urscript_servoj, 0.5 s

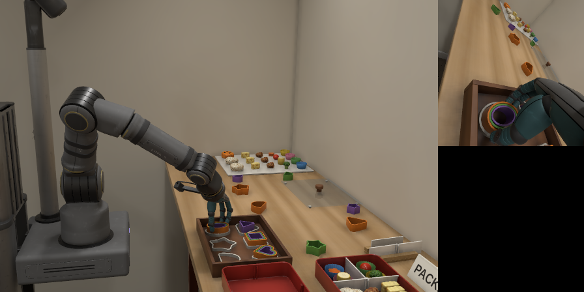R joints 92 30 72 119 11 40 -80, 422 -74 36, -1 1 -100, 67 74 0, 47, tips 12 6 105, 18 64 106, 4 67 105. Torso joints 478. Base. Camera 198 -1232 547, 18 95 -24, 98 -19 1
servoj([1.6027, 0.5160, 1.2629, 2.0800, 0.2007, 0.6971, -1.4045])
rq_move(107)
set_thumb([0.012, 0.006, 0.105])
set_index([0.018, 0.064, 0.106])
set_middle([0.004, 0.067, 0.105])
set_torso([0.478])
set_base([0.000, 0.000, 0.0000])

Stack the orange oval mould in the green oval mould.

servoj([1.6004, 0.5199, 1.2587, 2.0821, 0.1979, 0.6927, -1.4068])
rq_move(93)
set_thumb([0.012, 0.003, 0.105])
set_index([0.018, 0.066, 0.106])
set_middle([0.004, 0.069, 0.105])
